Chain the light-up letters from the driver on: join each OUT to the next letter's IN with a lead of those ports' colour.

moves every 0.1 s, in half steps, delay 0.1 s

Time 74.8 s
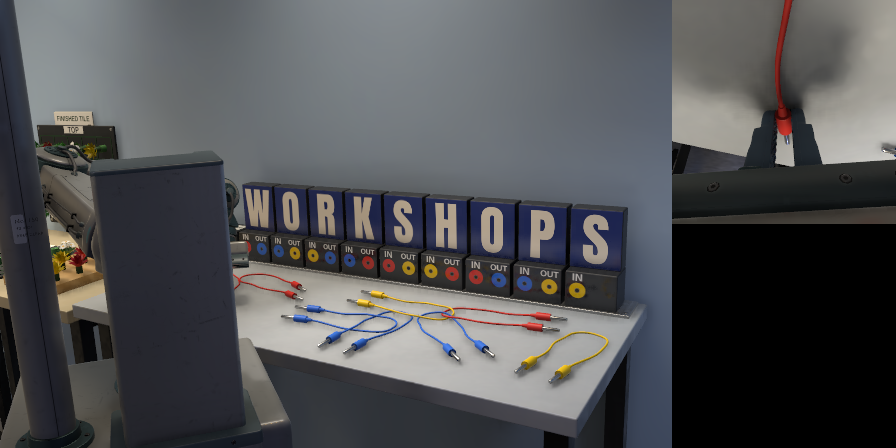C513 R437619590506588453599500512013e374544557

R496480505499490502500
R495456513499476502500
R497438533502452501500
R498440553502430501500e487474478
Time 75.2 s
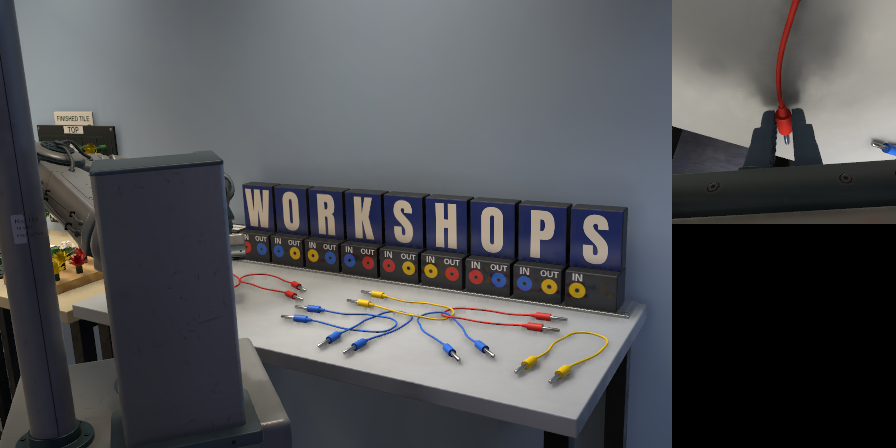C513 R436614592510588454597500523014e374541556

R495454573500416500500e487484480
R490468584501412498500e489490485
R490482591503412499500e492492488
R488490594502412501500e495492491
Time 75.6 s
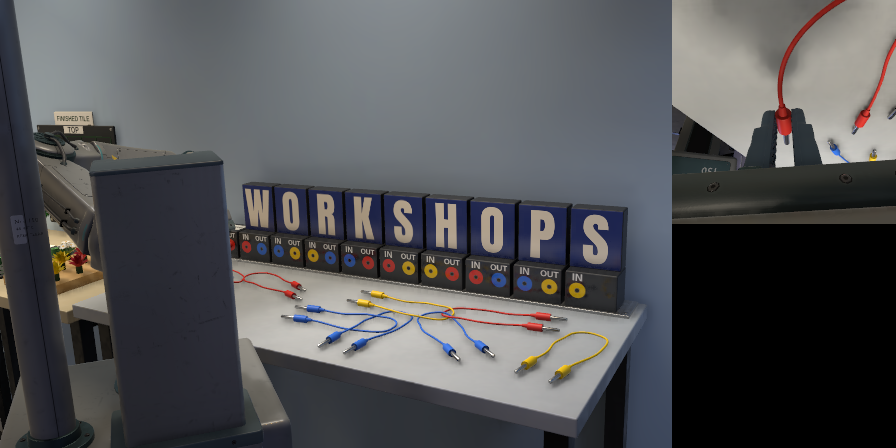C513 R434605607534588467569501573013e371537552

R487498594502412501500e498492495
R486502595502412501500
R483506597502412501500
R485506597502412501500
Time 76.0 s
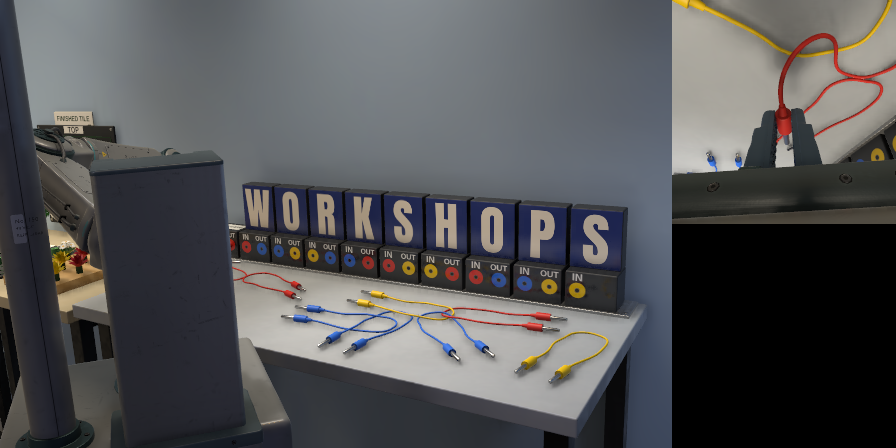C513 R431604626547588492514501599013e371535551

R485508597504412501500
R488510596504412501500
R491512593502412501500e541470521
R494512590502416501500
